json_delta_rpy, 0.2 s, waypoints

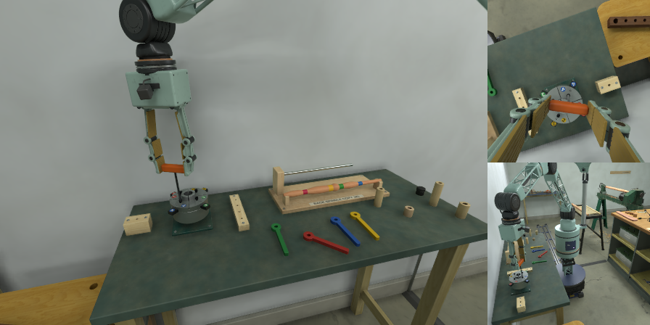R 774 -522 1071, 0 0 -100, 89 -45 0, 73. Base. Camera 699 93 1325, -17 -90 -40, -98 21 -4

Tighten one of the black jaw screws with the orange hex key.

{"arm": {"position": {"x": -0.1, "y": -0.7, "z": -0.9}, "rotation": {"roll": 0.0, "pitch": 0.0, "yaw": -20.0}, "grip": 0.36}, "base": {"forward": -0.1, "left": 0.0, "turn_left": 0.0}}
